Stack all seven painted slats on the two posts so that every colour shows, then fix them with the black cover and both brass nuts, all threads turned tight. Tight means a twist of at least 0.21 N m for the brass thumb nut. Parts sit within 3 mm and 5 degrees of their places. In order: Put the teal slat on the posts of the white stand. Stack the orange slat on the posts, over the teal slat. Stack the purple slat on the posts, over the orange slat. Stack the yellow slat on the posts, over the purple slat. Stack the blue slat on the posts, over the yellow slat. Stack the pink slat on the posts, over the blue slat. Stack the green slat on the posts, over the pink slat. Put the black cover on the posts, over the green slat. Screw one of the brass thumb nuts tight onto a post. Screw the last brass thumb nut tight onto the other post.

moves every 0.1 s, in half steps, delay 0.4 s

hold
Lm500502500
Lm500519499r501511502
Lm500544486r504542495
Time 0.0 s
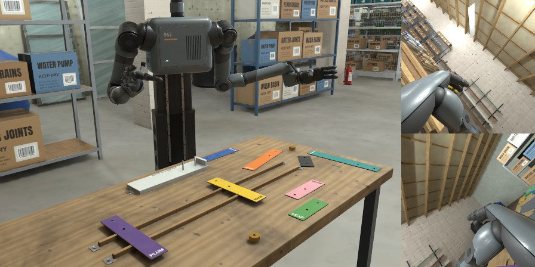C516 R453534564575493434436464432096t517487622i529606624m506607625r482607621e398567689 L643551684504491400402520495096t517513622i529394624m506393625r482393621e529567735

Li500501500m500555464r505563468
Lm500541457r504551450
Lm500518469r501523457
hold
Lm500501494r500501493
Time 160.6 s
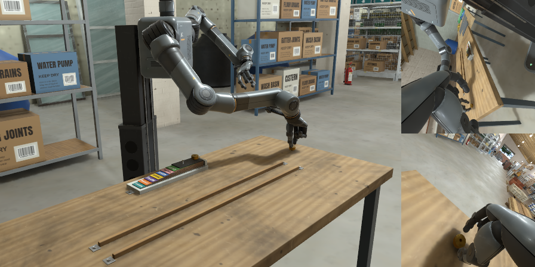C516 R599617623500600499566501575019t516522623i526571625m506544575r487541566e500559577 L561572716539585465553511584036t517490613i527418614m506456574r487460566e493482781

hold
Ri500501500
hold
Rt501502500i500497500
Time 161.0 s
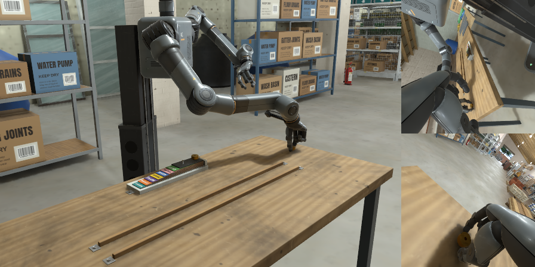C516 R598620624500600500566500575019t516522623i526570625m506544575r487541566e500560578 L560572716540585465553510584036t517490613i527418614m506456574r487460566e493482781

Rt500508500i499491500
Rt501501500i500498500
Rt501505499i500494498m500500499r500500499
Rt501510498i499489497m500500497r500500497
R498504496t501514497i499485496
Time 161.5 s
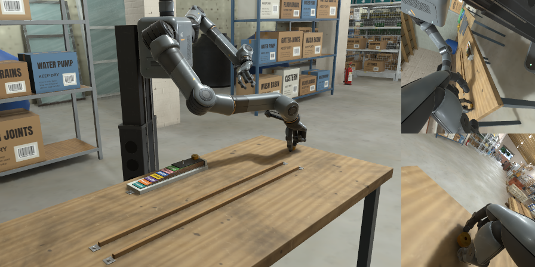C516 R598620624500600500567500575018t516522623i526570625m506544575r487541566e500560578 L560572716540585465553510584036t517490613i527418614m506456574r487460566e493482781

Rm500500497r500500497
R498504496t502512497i499486496m500500497r500500497
Rt503513497m500500497
Rt504513497m500500497r500500497
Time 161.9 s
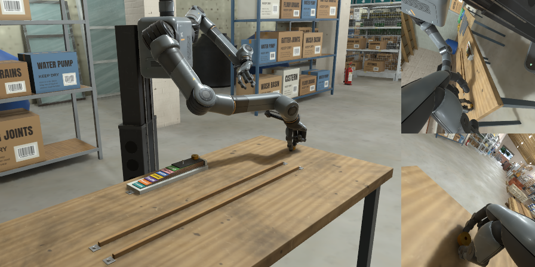C516 R599621624500600500567500575012t517527623i525567624m506544574r487541565e500560578 L560572716539585465553511584036t517490613i527418614m506456574r487460566e493482781

R498498496m500500497
R498488496m500500497r500501497
R498450498500494500500
R492416495500488500500i499486496m500500497r500501498
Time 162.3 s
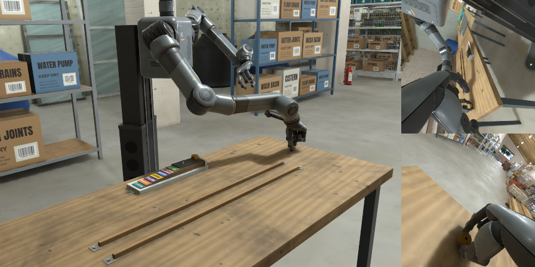C516 R598621624500600500567500575010t515528623i525565625m506544570r487541561e500560578 L560572716540585465553511584036t517490613i527418614m506456574r487460566e493482781

R465418483500478500500
R432440469500470502500
R415466457502466502500
R407484453502464502500
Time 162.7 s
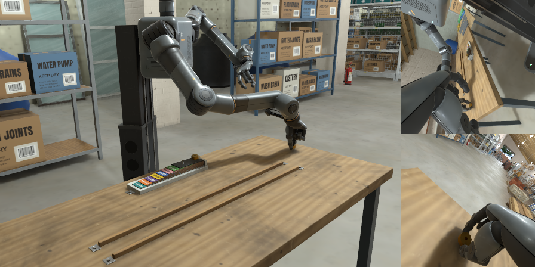C516 R598616623500600500565500576010t515528623i525565625m506544566r487542558e500559577 L561572716539585465553511584036t517490613i527418614m506456574r487460566e493482781

R403494453502464502500e435498453
R403498453500464502500
R405500455500464502500
R405500455502466502500
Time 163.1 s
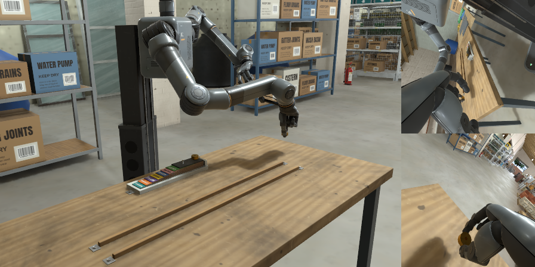C516 R586602617501600500549500587010t515528623i525565625m506544564r487542557e492557565 L561572716539585464553511584036t517490613i527418614m506456574r487460566e493482781

R403500453502466502500
R403500451500464502500
R405500453500464502500t505513497m500501499r500501499
R405500455500466504500
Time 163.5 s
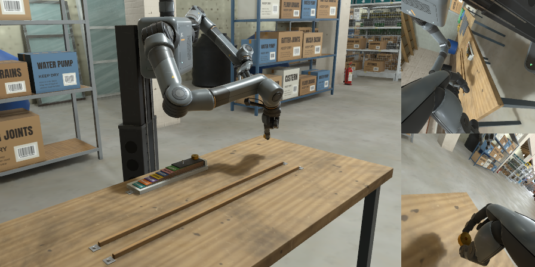C516 R565602607501600499524500597010t515528623i525565625m506544564r487542557e478555555 L561572716539585464553511584036t517490613i527418614m506456574r487460566e493482781

R405500455500466504500
R405498453502464502500
R403498453502464502500
R403500453500466502500
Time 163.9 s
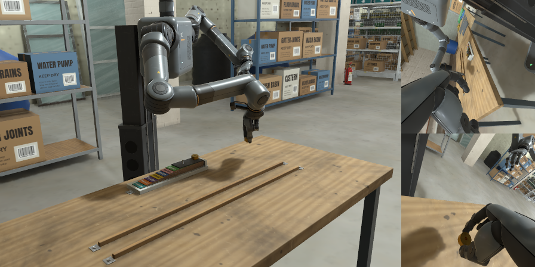C516 R544602596501600500498500600010t516528623i525565625m506544564r486542557e463550547 L561572716539585465553511584036t517490613i527418614m506456574r487460566e493482781

R405500453500466502500
R405500453500466502500e443448490
R403500453500466502500
R407500455502466502500
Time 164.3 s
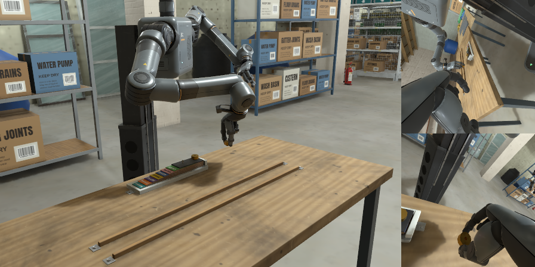C516 R524602586501600500472500596011t517528623i525565625m506545563r486543556e450540541 L561572716539585464553511584036t517490613i527418614m506456574r487460566e493482781

R421502462500470502500
R438506469500476502500
R459510479500482502500
R477514488500488502500
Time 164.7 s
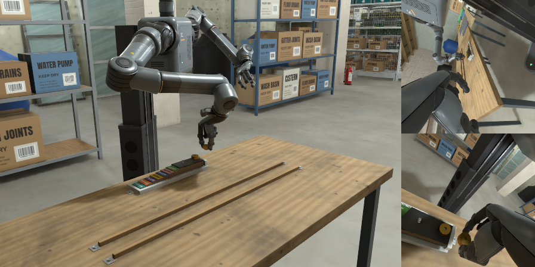C516 R503602576501600500449501586011t517528623i525565625m506545563r486543556e436528539 L561572716539585464553511584036t517490613i527418614m506456574r487460566e493482781

R490510495
hold
hold
R489502489
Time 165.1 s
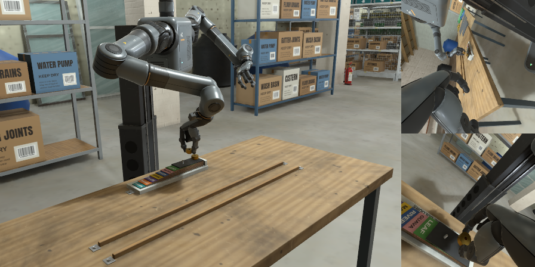C516 R489603569501600500433500575011t517528623i525565625m506545563r486543556e430519538 L560572716540585465553511584036t517490613i527418614m506456574r487460566e493482781

R477504480
R477506482
R485506487
R495506492
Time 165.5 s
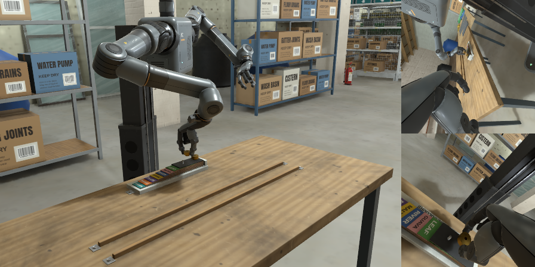C516 R488605568500600500432500573011t517528623i525565625m506545563r486543556e430519538 L561572716539585465553510584036t517490613i527418614m506456574r487460566e493482781

R500506498
hold
hold
hold
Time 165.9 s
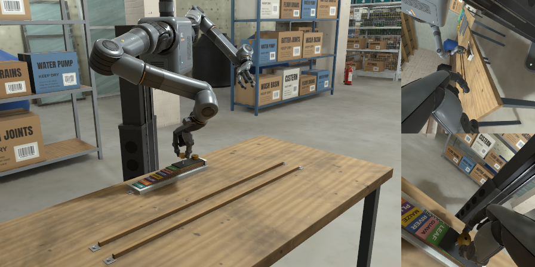C516 R484606565500600500432500573011t517528623i525565625m506545563r486543556e427517539 L560572716540585465553510584036t517490613i527418614m506456574r487460566e493482781

R498500500
R498504500
R500510500
R500510500
R500510500
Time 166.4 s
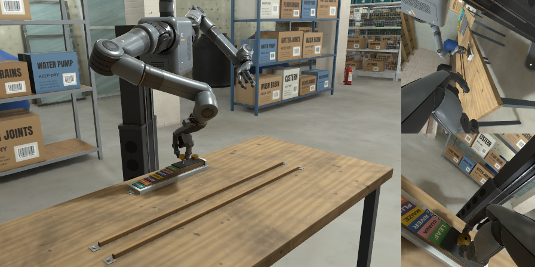C516 R484607564500600500432500573011t517528623i525565625m506545563r486543556e427517539 L561572716539585465553511584036t517490613i527418614m506456574r487460566e493482781

R500512500
R500512500
R500510500
R500498500
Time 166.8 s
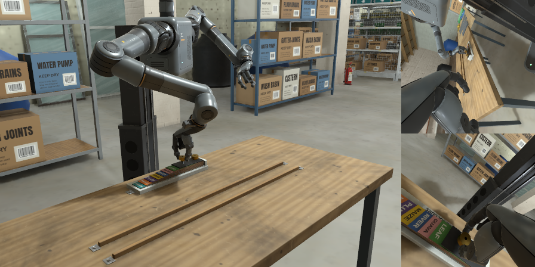C516 R484608564500600500432500573011t517528623i525565625m506545563r486543556e427518539 L561572716539585465553511584036t517490613i527418614m506456574r487460566e493482781

R498498500
hold
hold
hold
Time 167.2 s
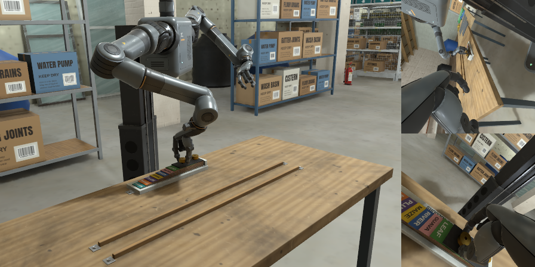C516 R484610564500600500432500573011t517528623i525565625m506545563r486543556e428520539 L561572716540585465553511584036t517490613i527418614m506456574r487460566e493482781

hold
R498500498t502512497i499490497
R496500494500498500500t501504499i500496499
R498500478t500499500i500501500
R500498468t501498500i500501500
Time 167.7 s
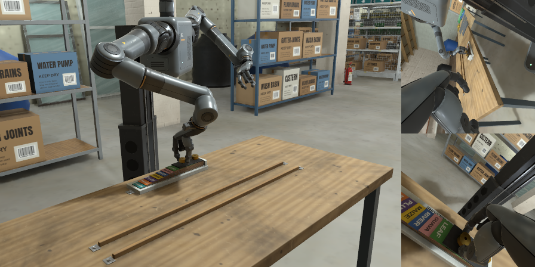C516 R484610564500600500432500573011t517527623i525564625m506545563r486543556e428519539 L561572716539585465553511584036t517490613i527418614m506456574r487460566e493482781

R517496489t500497500i500500499
R531498516t500496500i500501499
R547500520i500500499
R549500514t500498500
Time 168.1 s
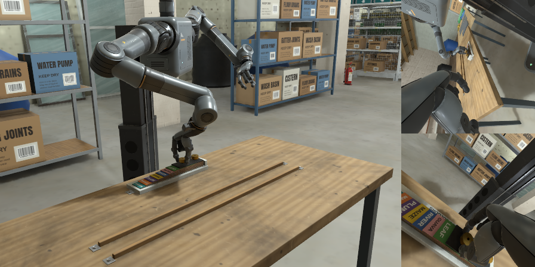C516 R483610562500600500431500573012t517528623i525567625m506545563r486543556e428519539 L561572717539585464553511584036t517490613i527418614m506456574r487460566e493482781

R508500523i499490499 L504502502
R460500531i499489499
R443500510i499496499m500500502r500499502
R451500482i500501500m500500506r500499505
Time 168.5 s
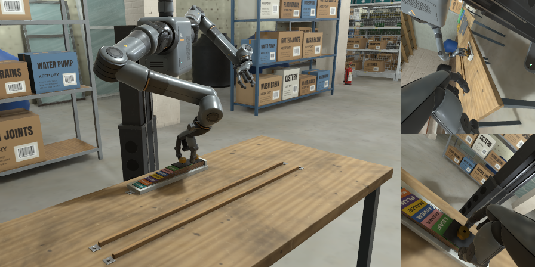C516 R489610564500600501431499573021t517524623i526578626m506545563r486543556e431522539 L560572716540585465553510584036t517490613i527418614m506456574r487460566e493482781

R455500481t501500500m500498507r500499505
R459500489i500502501m500499505r500499505
R498500480t505509500m500500503r500499503 L502500498
R542500469t503511499
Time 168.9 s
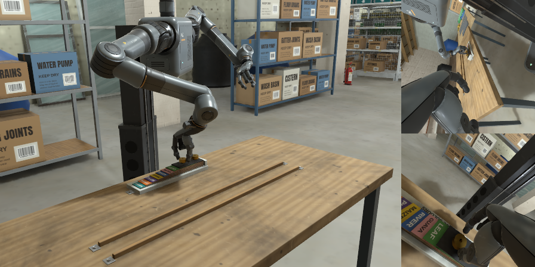C516 R483610566501600500431500573019t514521623i525567624m506545564r487542557e428519539 L560572716539585465553511584036t517490613i527418614m506456574r487460566e493482781

R555500490t501505500m500500502
R547500518t499500500m500500502r500499502 L502500500
R547500520m500500502
R545500511m500500502r500500502
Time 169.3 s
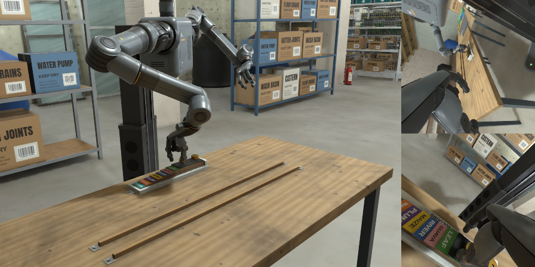C516 R480610562500600500431500573019t517521624i526570625m506544571r487541563e425514540 L561572716539585465553511584036t517490613i527418614m506456574r487460566e493482781

R502500520i499490498
R458502531i499489498 L500502500
R443502510i500495499 L498500498
R451500482i500501500
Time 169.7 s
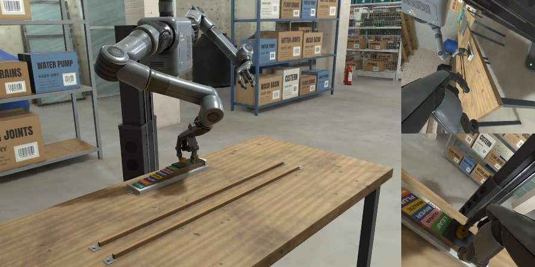C516 R489610564500600500431499573021t517523624i526578626m506544573r487540565e431521538 L560572716540585465553510584036t517490613i527418614m506456574r487460566e493482781

R455498481m500500501r500500501
R459500489
R500500480t504509499
R542500469t503511499
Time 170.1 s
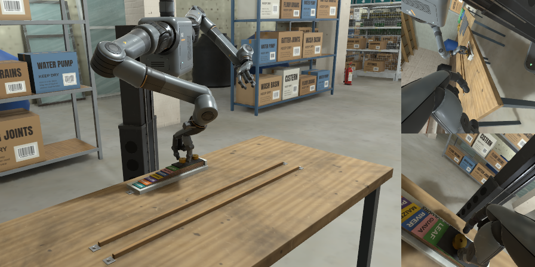C516 R483610566501600500431500573019t514520624i525567624m506544574r487541566e428518539 L561572716539585465553511584036t517490613i527418614m506456574r487460566e493482781

R555500490t501505500
R547500518t500501500
R545500519t499498500
R543500511
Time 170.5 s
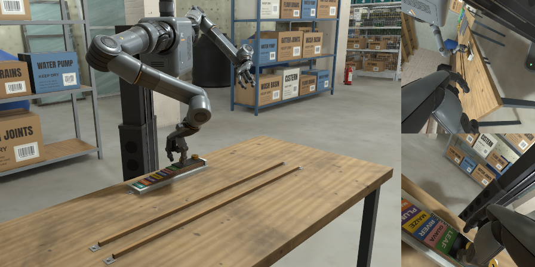C516 R480610561500600500431500573019t517521623i526570624m506544575r487541567e425514539 L560572716540585465553510584036t517490613i527418614m506456574r487460566e493482781

R504500520i499490499
R458502531i499489499 L502500500
R443502510i500495500
R451498482i500501500 L496498500
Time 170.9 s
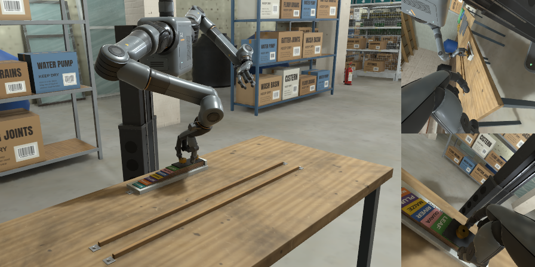C516 R489610564500600500431499573021t517523623i526578625m506544575r487541567e432521538 L560572716540585465553510584036t517490613i527418614m506456574r487460566e493482781

R455498481
R459500489
R498500480t504509500
R542500469t503511499
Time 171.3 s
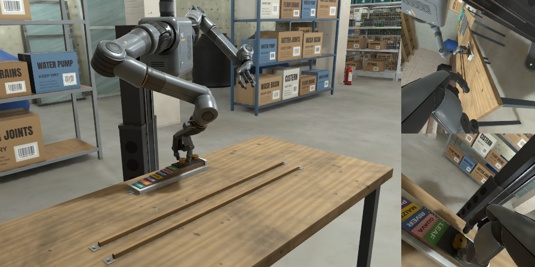C516 R483610566501600500431500573019t515520623i525567625m506544575r487541567e429518539 L561572716539585465553511584036t517490613i527418614m506456574r487460566e493482781

R555500488t501506500
R547500518t500501500
R547500520t499498500
R545500511
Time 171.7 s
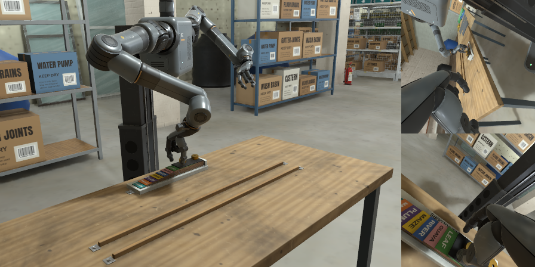C516 R480610561500600500431500573019t517521624i526570625m506544575r487541567e426513539 L560572716540585465553510584036t517490613i527418614m506456574r487460566e493482781

R502500520i499490499
R458502531i499489499
R443502510
R451500482i500501500
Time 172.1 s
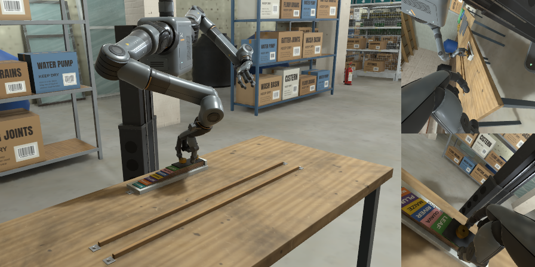C516 R489610564500600500431499573021t517523623i526578625m506544575r487541567e432520538 L560572716540585465553510584036t517490613i527418614m506456574r487460566e493482781

R455498481
R459500489
R500500480t504509500
R542500469t503511499
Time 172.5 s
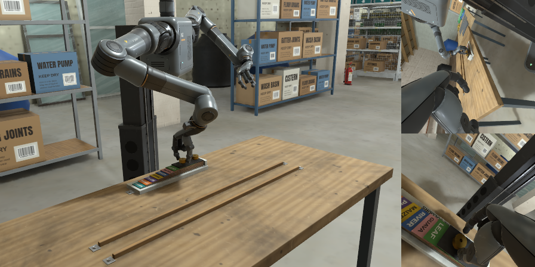C516 R483610566501600500431500573019t515520623i525567624m506544575r487541567e429517538 L561572716539585465553511584036t517490613i527418614m506456574r487460566e493482781

R555500490t501506499
R547500518t499500500
R545500519
R543500511
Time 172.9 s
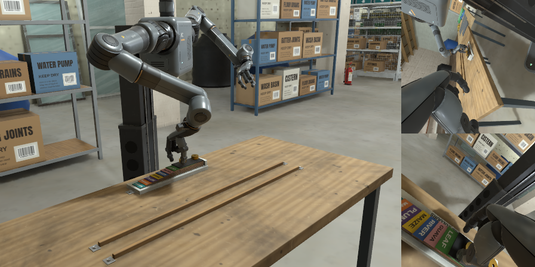C516 R480610561500600500431500573019t517521624i526570625m506544575r487541567e426512539 L560572716540585465553510584036t517490613i527418614m506456574r487460566e493482781

R502500520i499490499
R458502529i499490499
R445502510
R453500482i500501500
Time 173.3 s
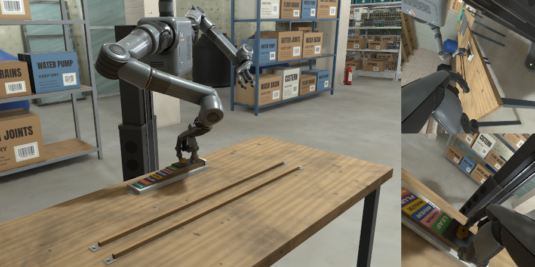C516 R489610564500600500431499573021t517523624i526578625m506544575r487541567e432520538 L560572716540585465553510584036t517490613i527418614m506456574r487460566e493482781

R455498481
R459500489t504504500
R498500480t505509499
R542500469t503511499
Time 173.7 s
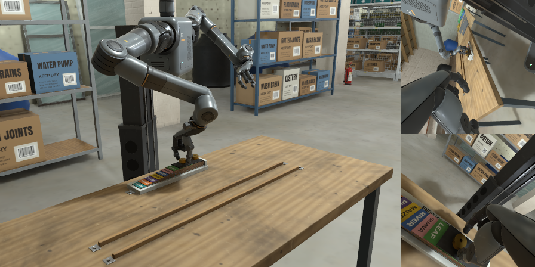C516 R483610566501600500431500573019t515521624i525568624m506544575r487541567e430517538 L561572716539585465553511584036t517490613i527418614m506456574r487460566e493482781

R555500490t501505499
R545500517t499500500
R545500519i500499500
R543500511i499494500
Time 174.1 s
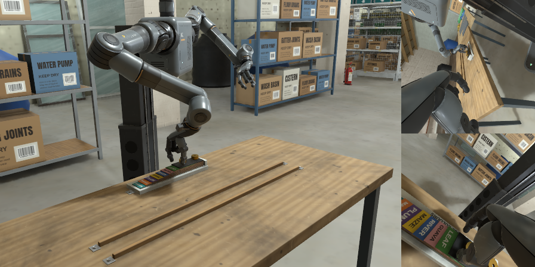C516 R480610561500600500431500573019t517522624i526570625m506544575r487541567e427512538 L560572716540585465553510584036t517490613i527418614m506456574r487460566e493482781

R502500520i499490499
R458502529t500499500i499489499
R443502510i500495499
R453500482i500501500
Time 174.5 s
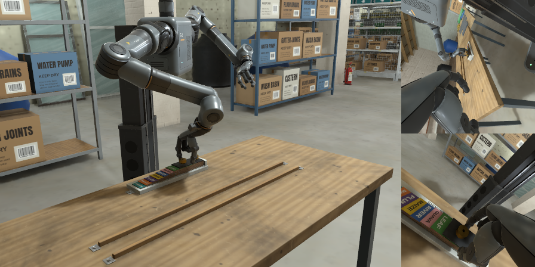C516 R489610564500600500431499573021t517523623i526578626m506544575r487541567e433519537 L560572716540585465553510584036t517490613i527418614m506456574r487460566e493482781

R455498481
R457500491t503505500
R485500487t504509499i500501500
R522498480t502511499i500501500
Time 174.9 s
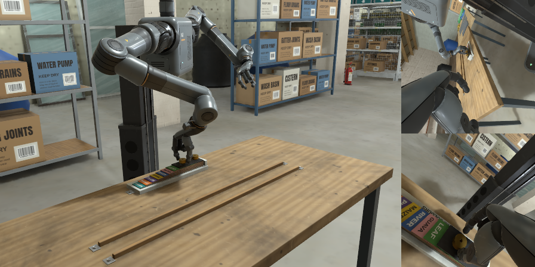C516 R483610566501600500431500573019t515520624i525567625m506544575r487541567e430516538 L561572716539585465553511584036t517490613i527418614m506456574r487460566e493482781

R537498495
R535500515t500501500
R521502516t499498500
R506500506
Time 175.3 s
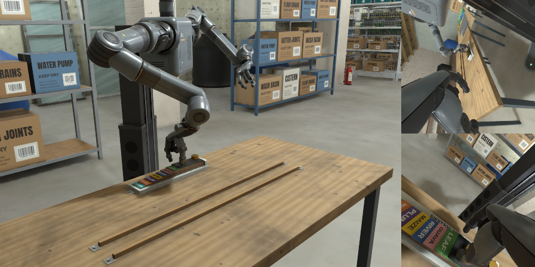C516 R478610562500600500431500573019t517521623i526570625m506544575r487541567e427511538 L561572716539585465553510584036t517490613i527418614m506456574r487460566e493482781

hold
hold
R500500480
R503500466
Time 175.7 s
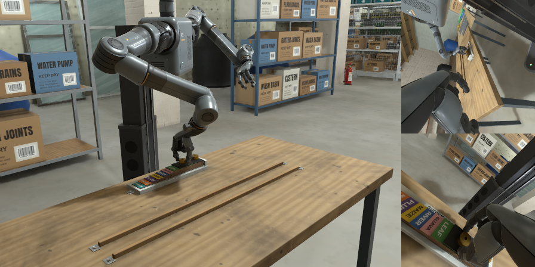C516 R484610564500600500431500573017t517524623i526570625m506544575r487541567e430515537 L561572716539585465553511584036t517490613i527418614m506456574r487460566e493482781

R515500489
R529500518
R543500521
R545500513i500493499
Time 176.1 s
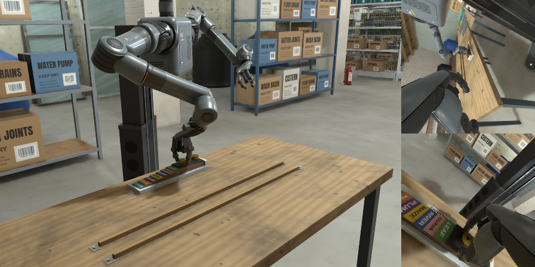C516 R484610561500600500431500573018t517523623i526570625m506544575r487541567e430515537 L560572716540585465553511584036t517490613i527418614m506456574r487460566e493482781

R506500521i499490499
R460502531i499488499
R443502510i500494499
R451500482i500501500
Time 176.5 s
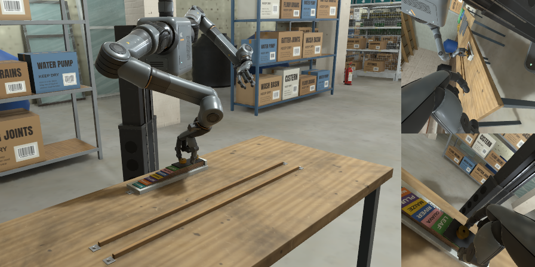C516 R489610564500600500431499573022t517523623i526578626m506544575r487541567e433519537 L560572716540585465553510584036t517490613i527418614m506456574r487460566e493482781

R455498483
R459500491t503504500
R500500480t504509500
R542500469t502511499i500501500
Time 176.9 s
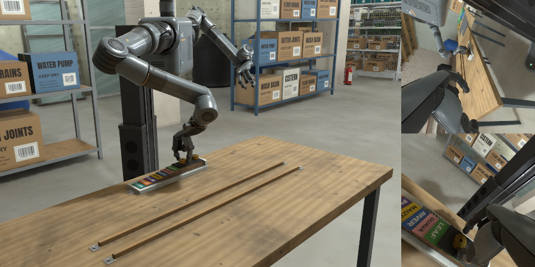C516 R483610566501600500431500572018t515521623i525566624m506544575r487541567e430516538 L561572716539585465553511584036t517490613i527418614m506456574r487460566e493482781

R555500488t501505500
R547500518t499500500
R545500519t499498500
R545500513i499494499
